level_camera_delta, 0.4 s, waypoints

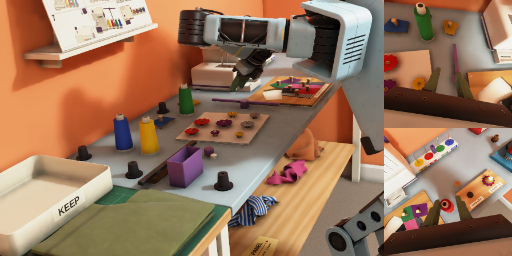R 496 373 1956, -38 76 53, 82 1 58, 36. L 113 458 1603, -44 79 42, 69 -1 73, 36. Base. Camera 551, -3 35 94, 100 10 0

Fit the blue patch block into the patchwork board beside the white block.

R500501500500500500500 L360502458498472498500 B500500500
